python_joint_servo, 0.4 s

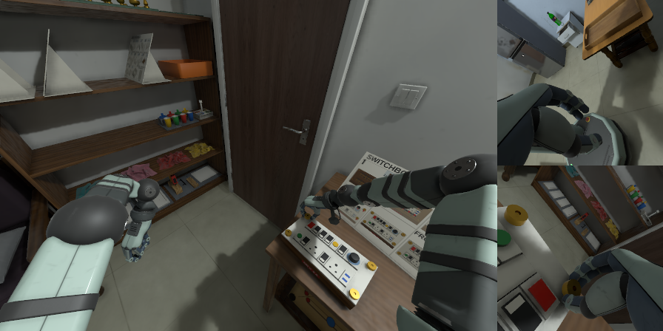R joints 142 43 -13 101 -14 -16 -68, 493 -373 846, -1 1 -100, 85 52 0, 18, tips 12 25 104, 20 55 105, 5 55 105, -8 34 53. L joints 113 -11 -30 60 -73 -81 -150, 494 238 881, 1 0 -100, 88 -48 1, 31, tips 13 -17 104, 19 -61 106, 5 -61 105, -8 -34 55. Torso joints 664. Base. Camera 139 -25 1414, 78 -21 -59, -26 -97 0
right.servo_j([2.472, 0.744, -0.231, 1.769, -0.242, -0.271, -1.183])
right.gripper.move(0.018)
right.move_thumb(0.012, 0.025, 0.104)
right.move_index(0.020, 0.055, 0.105)
right.move_middle(0.005, 0.055, 0.105)
right.move_ring(-0.008, 0.034, 0.053)
left.servo_j([1.971, -0.183, -0.522, 1.042, -1.281, -1.415, -2.613])
left.gripper.move(0.031)
left.move_thumb(0.013, -0.017, 0.104)
left.move_index(0.019, -0.061, 0.106)
left.move_middle(0.005, -0.061, 0.105)
left.move_ring(-0.008, -0.034, 0.055)
torso.move(0.664)
base.move(0.000, 0.000, 0.000)

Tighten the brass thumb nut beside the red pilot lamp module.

right.servo_j([2.483, 0.570, -0.061, 2.021, 0.286, 0.298, -0.213])
right.gripper.move(0.002)
right.move_thumb(0.015, 0.040, 0.099)
right.move_index(0.019, 0.047, 0.103)
right.move_middle(0.005, 0.048, 0.102)
right.move_ring(-0.008, 0.034, 0.050)
left.servo_j([1.972, -0.181, -0.518, 1.041, -1.279, -1.419, -2.613])
left.move_thumb(0.012, -0.017, 0.104)
torso.move(0.663)
